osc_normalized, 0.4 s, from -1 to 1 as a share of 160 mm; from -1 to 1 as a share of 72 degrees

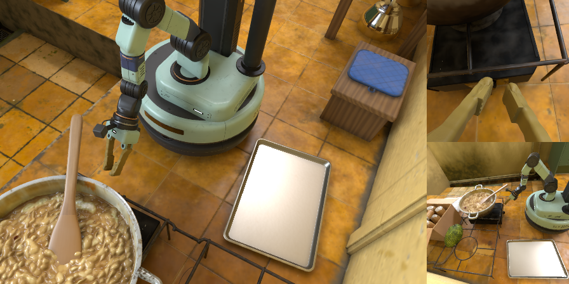R 402 -24 171, 66 8 -75, -20 -94 -28, 16. Camera 659 366 924, -52 -23 -82, -50 86 8

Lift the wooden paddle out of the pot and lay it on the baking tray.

[0.108, 0.030, 0.240, 0.149, -0.100, -0.402, 0.12]
